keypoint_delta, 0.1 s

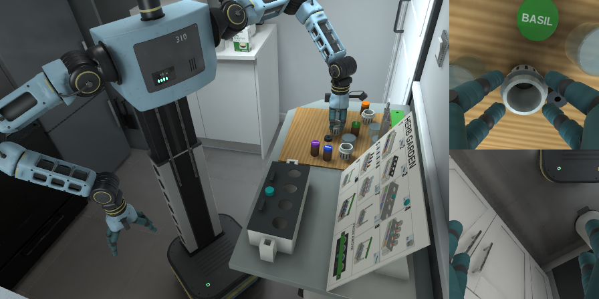R -398 766 569, 0 100 0, 82 0 58, 112, tips 19 -66 131, 19 66 131, -19 66 131, -19 -66 131. L 332 702 965, 0 100 0, -24 0 -97, 37, tips 18 27 131, 19 -27 131, -19 -27 131, -19 27 131. Base. Camera 761, -9 62 78, 99 14 0

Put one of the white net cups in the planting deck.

R500500500500500500500500500i500500500m500500500 L500500500504500514497500485t500488500i500512500m500512500r500488500
